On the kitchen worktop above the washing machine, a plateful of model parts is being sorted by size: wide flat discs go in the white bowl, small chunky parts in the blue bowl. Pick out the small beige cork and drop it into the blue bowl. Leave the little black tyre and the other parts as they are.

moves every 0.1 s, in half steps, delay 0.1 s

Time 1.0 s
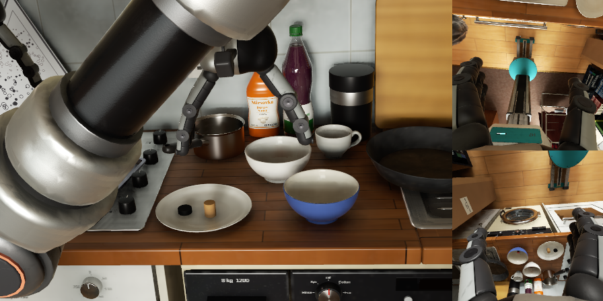C525 R500580434500600500401500511126t500425645i523574647m500574647r477574647e510506352 L402575494500600500599500489126t500576645i523426647m500426647r477426647e324530470

hold
B505500505
B516500519
B531500537
B544499552
B552497561
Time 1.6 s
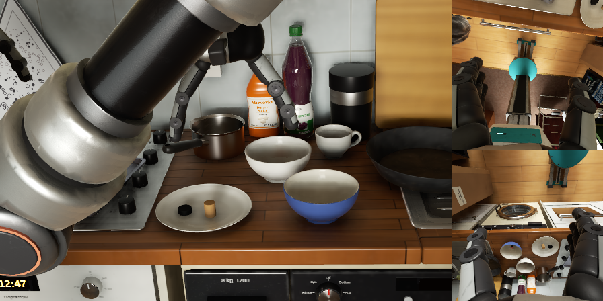C525 R496580449500600501400500503126t500425645i523574647m500574647r477574647e511506366 L394574502500600501600500497126t500576645i523426647m500426647r477426647e318530473

B554495563
B549493558
B539492547
B525494531
B510498513
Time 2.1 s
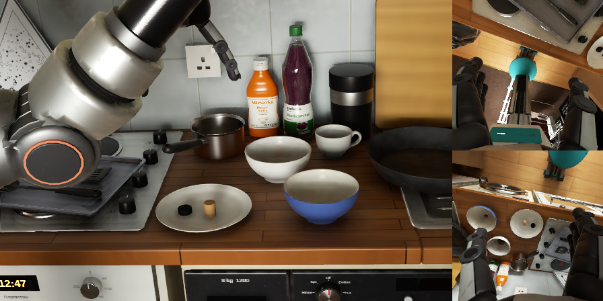C525 R479581500500600499402500483126t500425645i523574647m500574647r477574647e511506421 L368576531500600500598500517126t500576645i523426647m500426647r477426647e300530484

hold
hold
hold
hold
hold
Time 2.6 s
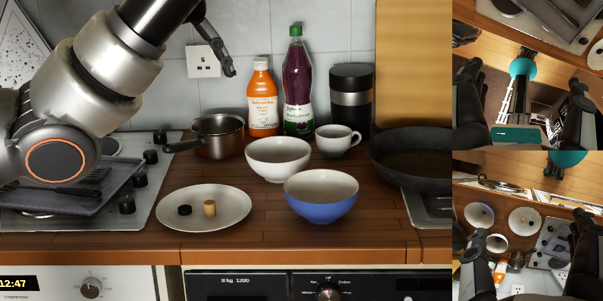C525 R478580500500600500402500482126t500425645i523574647m500574647r477574647e511506426 L367575529500600500598500518126t500576645i523426647m500426647r477426647e299530484

hold
hold
hold
R501516510t500502500i500498500m500498500r500498500e516516519
R502536526t500508500i500492500m500492500r500492500e528530540
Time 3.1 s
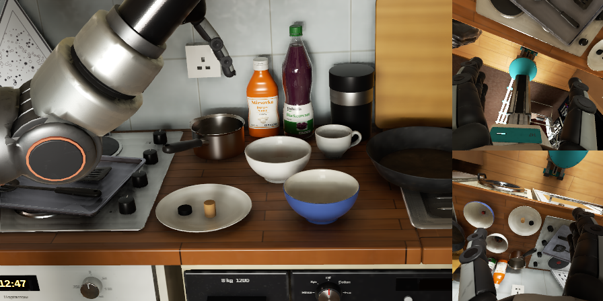C525 R478581501500600500402500482126t500425645i523574647m500574647r477574647e511506426 L367575530500600500598500518126t500576645i523426647m500426647r477426647e298530485

R504552542t500512500i500488500m500488500r500488500e523528552
R505562552t500511500i500489500m500489500r500489500
R505570554t500509499i500490499m500490499r500490499
R503574556t500507499i500489499m500489499r500489499
R503576558t500506500i500489500m500489500r500489500
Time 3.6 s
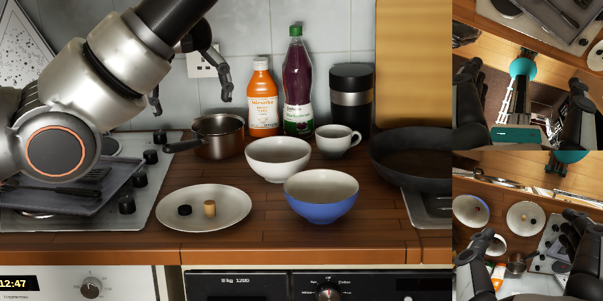C525 R479597514500600499402500482101t500439645i523558647m500558647r477558647e515512441 L367575530500600500598500518126t500576645i523426647m500426647r477426647e299530485

R505578558t500506500i500488500m500488500r500488500
R505580558t500507500i500487500m500487500r500487500
R505582556t500509500i500488500m500488500r500488500
R503584550t500509500i500488500m500488500r500488500 L498500500
R502584546t500510499i500488500m500488500r500488500
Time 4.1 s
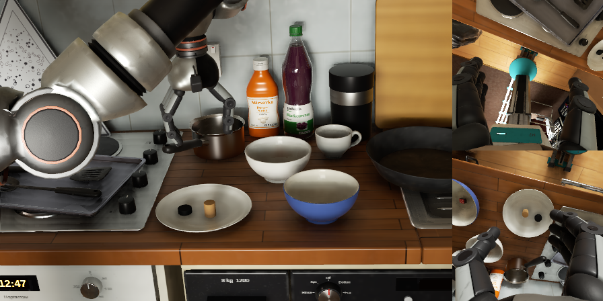C525 R480619529500600499402500482075t500448645i523540647m500540647r477540647e514520462 L367575530500600500598500518126t500576645i523426647m500426647r477426647e299530485

R502586542t500510500i500490500m500490500r500490500
R501588536t500510500i500495500m500495500r500495500
R502580526t500511500i500496500m500496500r500496500
R501568516t500512500i500498500m500498500r500498500
R501550508t500504500i500499500m500499500r500499500
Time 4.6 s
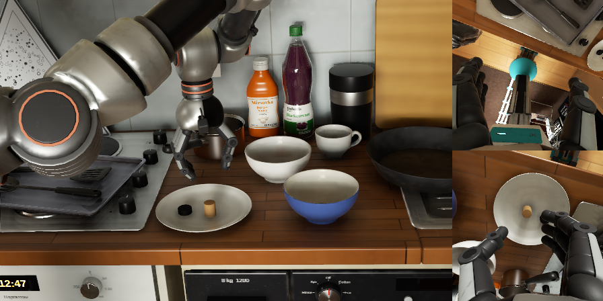C525 R481641538500600499402500482050t500461645i523529647m500529647r477529647e511531479 L367575530500600500598500518126t500576645i523426647m500426647r477426647e298530485

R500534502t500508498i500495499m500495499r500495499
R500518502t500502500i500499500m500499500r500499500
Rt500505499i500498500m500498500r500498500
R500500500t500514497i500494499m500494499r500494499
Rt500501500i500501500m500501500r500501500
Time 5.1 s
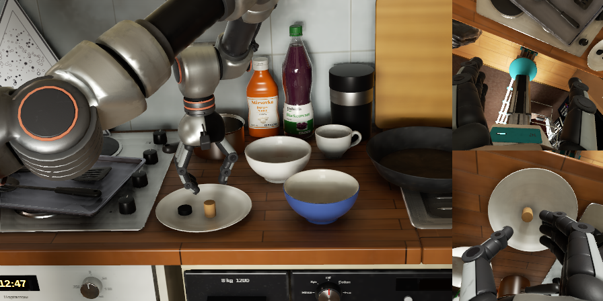C525 R481648539500600500402500482040t500469644i523526646m500526646r477526646e509535483 L367575530500600500598500518126t500576645i523426647m500426647r477426647e298530485

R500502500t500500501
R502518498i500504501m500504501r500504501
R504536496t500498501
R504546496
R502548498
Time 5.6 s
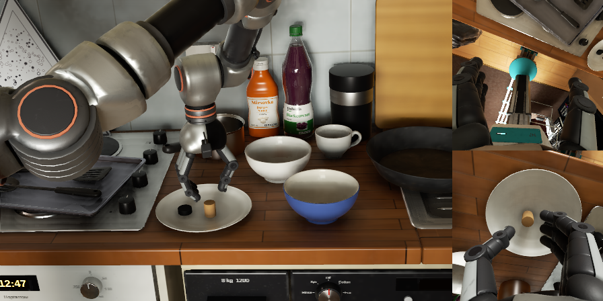C525 R481653538500600500402500482039t500471645i523527647m500527647r477527647e509537485 L367575530500600500598500518126t500576645i523426647m500426647r477426647e298530485

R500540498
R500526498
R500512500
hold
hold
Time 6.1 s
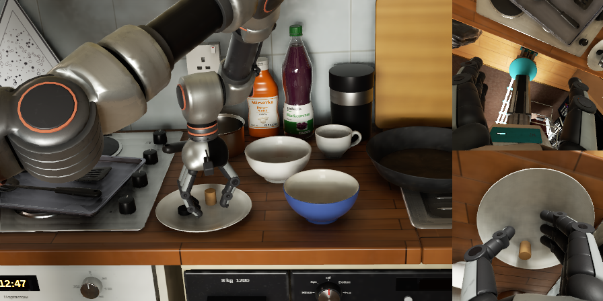C525 R481661538500600500402500482039t500471645i523527647m500527647r477527647e508541488 L367575530500600500598500518126t500576645i523426647m500426647r477426647e298530485

hold
R500484500
R500468504
R500460520
R499462536
R499482552
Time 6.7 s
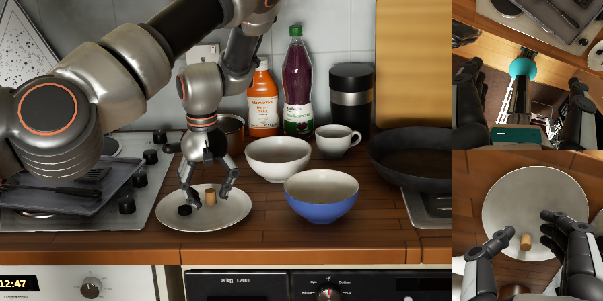C525 R481655540500600500402500482039t500471645i523527647m500527647r477527647e509539487 L367575530500600500598500518126t500576645i523426647m500426647r477426647e298530485

R501508558
R500528544
R500538524e494532521
R501534508
R502524500
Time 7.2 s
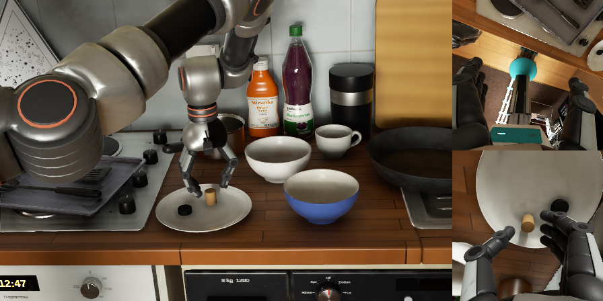C525 R481657551500600499402500481039t500471645i523527647m500527647r477527647e505544493 L367575530500600500598500518126t500576645i523426647m500426647r477426647e298530485

R500512500
hold
hold
hold
Rt500503500i500497500m500497500r500497500
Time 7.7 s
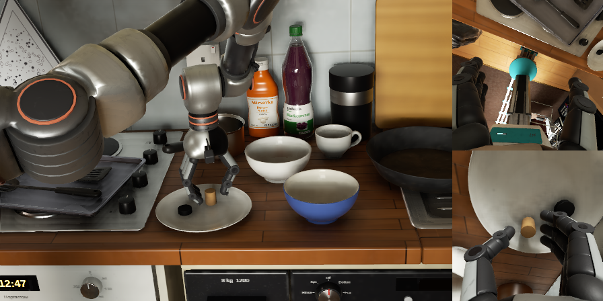C525 R481661552500600500402500482039t500471645i523527647m500527647r477527647e504546495 L367575530500600500598500518126t500576645i523426647m500426647r477426647e298530485

Rt500508500i500491500m500491500r500491500
Rt500512500i500488500m500488500r500488500
Rt500512500i500488500m500488500r500488500
Rt500503499i500498499m500498499r500498499
Rt500505498i500498499m500497498r500498499
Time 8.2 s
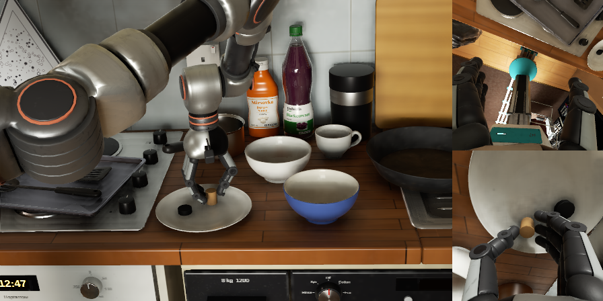C525 R481661552500600500402500482021t500480645i523517647m500518647r477517647e504546494 L367575530500600500598500518126t500576645i523426647m500426647r477426647e298530485

Rt500510496i500497498m500494497r500497498
Rt500511495i500495498m500492497r500495498
R500498500t500511496i500495498m500490497r500495498
R500486500t500509497i500497499m500489497r500497499
R500472500t500508498m500488497
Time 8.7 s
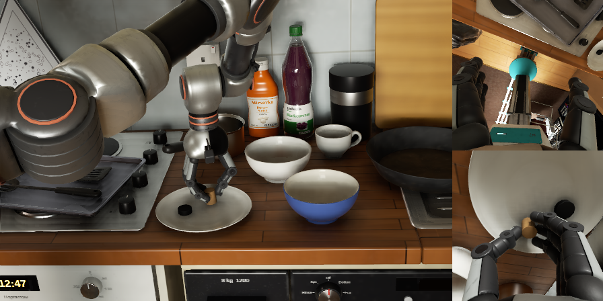C525 R481660552500600500402500482019t500484643i523512645m500520647r477512645e504546494 L367575530500600500598500518126t500576645i523426647m500426647r477426647e298530485

R502454500t500507498m500487496
R506440497i500499500m500486496r500499500
R524430494
R543430490
R567450486
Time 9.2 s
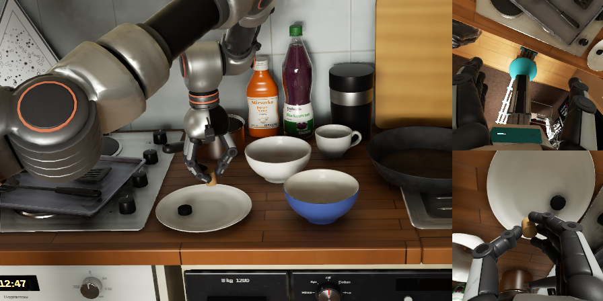C525 R484647551500600500402500481019t500484644i523510644m500520647r477510644e507539488 L366575530500600500598500518126t500576645i523426647m500426647r477426647e298530485

R585474482
R594492479
R596500479
R594504479e540530456
R592504479
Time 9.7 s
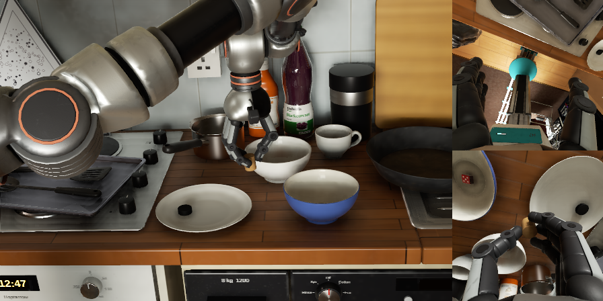C525 R506640546499600500402499481019t500484644i523510644m500520647r477510644e519540475 L367575530500600500598500518126t500576645i523426647m500426647r477426647e298530485

R594502479
R592502479
R585504480
R573502483
R557500489i500499500m500485495r500499500
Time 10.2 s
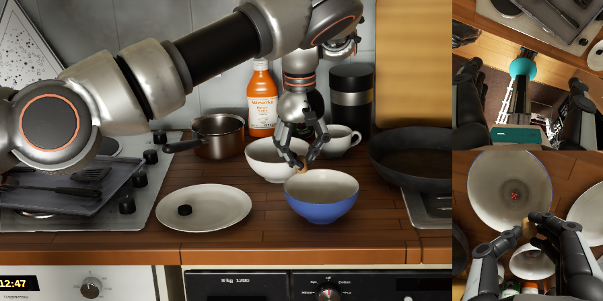C525 R531641540499600500402499481019t500484644i523510644m500520647r477510644e527548465 L367575530500600500598500518126t500576645i523426647m500426647r477426647e298530485

R541500492
R522500496
R506502497
hold
R500500500
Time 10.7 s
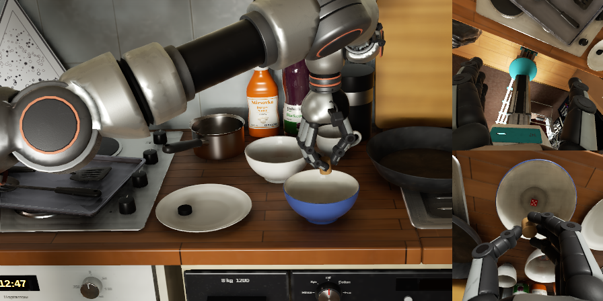C525 R540641538500600500402500481019t500484644i523509644m500520647r477509644e529551462 L367575530500600500598500518126t500576645i523426647m500426647r477426647e298530485

hold
hold
R498516500
R496534500
R496548500
R498554500
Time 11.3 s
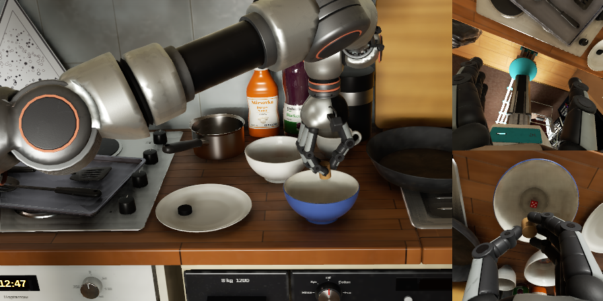C525 R540644538500600500402500481019t500484644i523509644m500520647r477509644e529552463 L367575530500600500598500518126t500576645i523426647m500426647r477426647e298530485

R498550500
R500540500
R500530498
R498520500
R500510500
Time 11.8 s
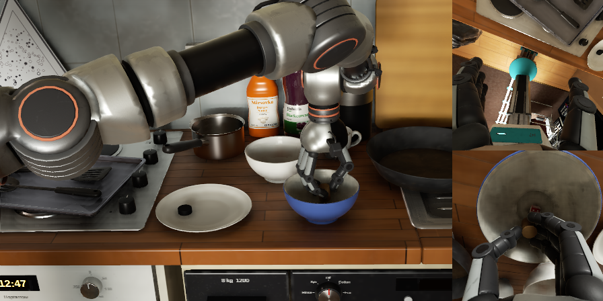C525 R540656538500600500402500481019t500484644i523509644m500520647r477509644e528557467 L367575530500600500598500518126t500576645i523426647m500426647r477426647e298530485

hold
R500500500
hold
Rt500506498m500488496
R500502500t500502500m500496499
Rt500499500i500501500m500501500r500501500
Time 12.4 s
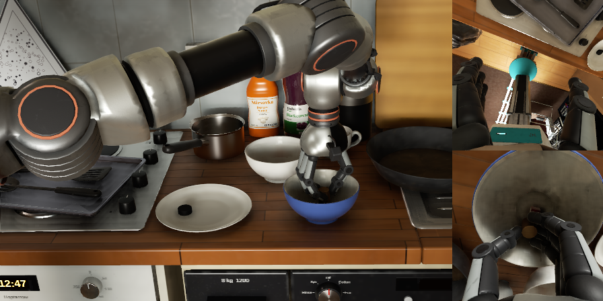C525 R539658538500600500402500482019t500484644i523509644m500520647r477509644e528557467 L367575530500600500598500518126t500576645i523426647m500426647r477426647e298530485

R500504500t500499500i500502500m500501500r500502500
Rt500498500i500503500m500502500r500503500
R500500500t500498499i500503500m500502499r500503500
R500494500t500494500i500508501m500505500r500508501
R500484498t500493500i500511501m500505499r500511501
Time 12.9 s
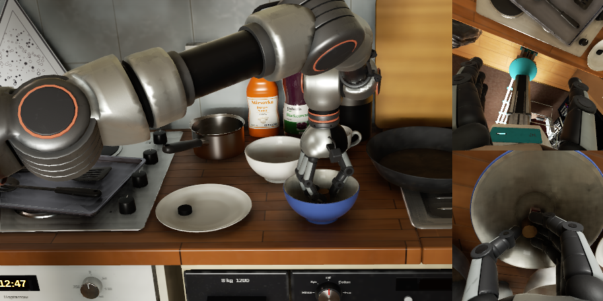C525 R539658538500600500402500482024t500481644i523511644m500522648r477511644e528558468 L367575530500600500598500518126t500576645i523426647m500426647r477426647e298530485

R498472496i500511502m500502500r500511502
R495456492t500496501
R493442489i500504501r500504501
R486428481i500502501r500502501
R481420474t500499500
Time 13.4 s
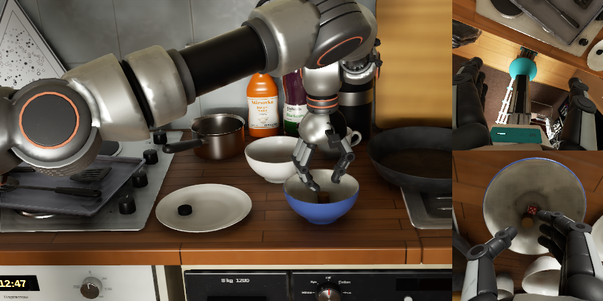C525 R539649537500600500402500481034t500474645i523523646m500526647r477523646e529554463 L367575530500600500598500518126t500576645i523426647m500426647r477426647e298530485

R475426468i500501500r500501500
R473436466
R477450470
R484464477
R491482489
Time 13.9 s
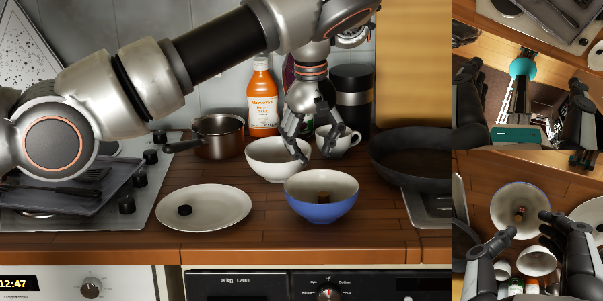C525 R532630529500600501402501482035t500474645i523525646m500526647r477525646e530541452 L367575530500600500598500518126t500576645i523426647m500426647r477426647e298530485

hold
hold
hold
hold
hold
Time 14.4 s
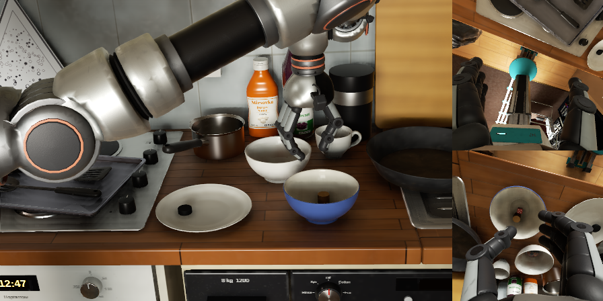C525 R531628528500600500402500482035t500473645i523525646m500526647r477525646e529539450 L367575530500600500598500518126t500576645i523426647m500426647r477426647e298530485

R500500498
hold
hold
hold
hold
hold
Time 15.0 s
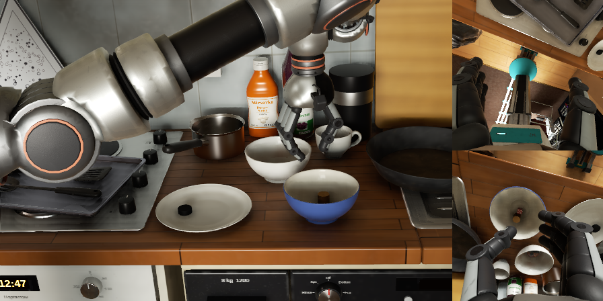C525 R531628527500600500402500482035t500473645i523525646m500526647r477525646e529539450 L367575530500600500598500518126t500576645i523426647m500426647r477426647e298530485

hold
hold
hold
hold
hold
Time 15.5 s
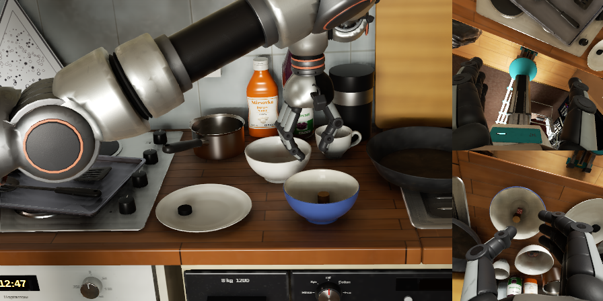C525 R531628527500600500402500482035t500473645i523525646m500526647r477525646e529539450 L367575530500600500598500518126t500576645i523426647m500426647r477426647e298530485

done
